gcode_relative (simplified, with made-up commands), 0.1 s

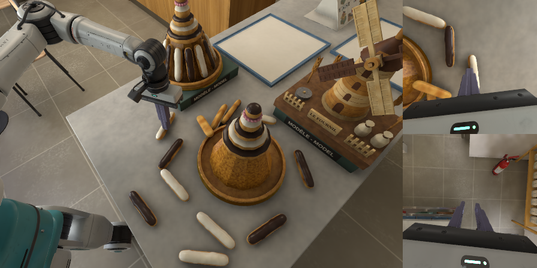R 503 -365 314, 13 -22 -97, -87 -50 0, 32. L 389 403 38, -4 -10 -99, -91 40 0, 0. Base. Camera 514 -5 608, -1 54 -84, 100 -5 -5

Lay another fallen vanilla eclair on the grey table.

T2 G91 G1 X0.5 Y0.0 Z2.7 A0.0 B0.0 C0.0 S0.1
